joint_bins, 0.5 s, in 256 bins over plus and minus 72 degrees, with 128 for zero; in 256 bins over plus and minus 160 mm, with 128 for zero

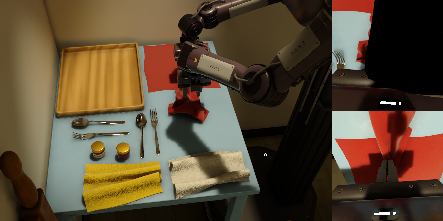R joints -18 6 2 93 -24 -73 -68, 334 -243 51, 0 0 -100, 100 0 0, 2. L joints 34 3 -77 64 -53 -43 34, 343 -106 67, -1 -18 -98, -100 0 1, 38. Torso joints 944. Base. Camera 548 810 1039, -8 -65 -75, -99 12 0

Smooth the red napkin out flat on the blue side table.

128 128 128 128 128 128 128 6 126 124 123 111 144 141 114 81 128 128 128 128
